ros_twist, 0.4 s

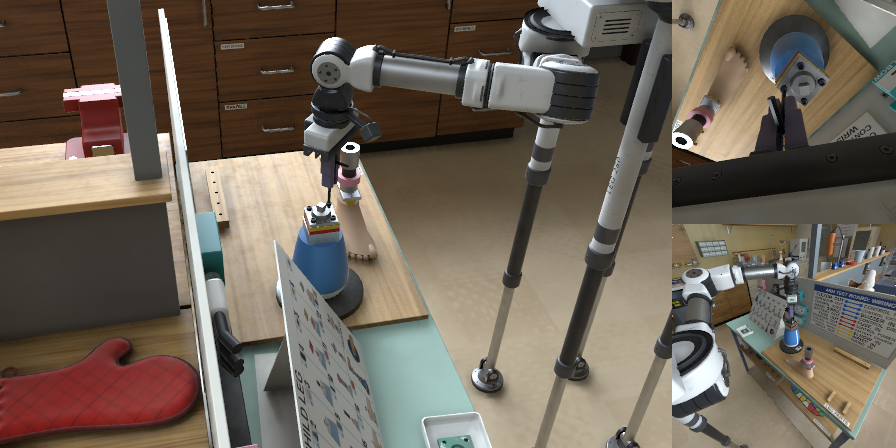R 719 169 1067, 1 -1 -100, 66 75 0, 4. Base. Camera 988 1281 1865, -19 -76 -62, -97 23 3

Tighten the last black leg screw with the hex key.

twist: {linear: {x: -0.002, y: -0.001, z: -0.002}, angular: {x: 0.01, y: 0.00, z: -1.34}}
gripper: {position: 0.000}
cmd_vel: {linear: {x: 0.000, y: 0.000}, angular: {z: 0.000}}
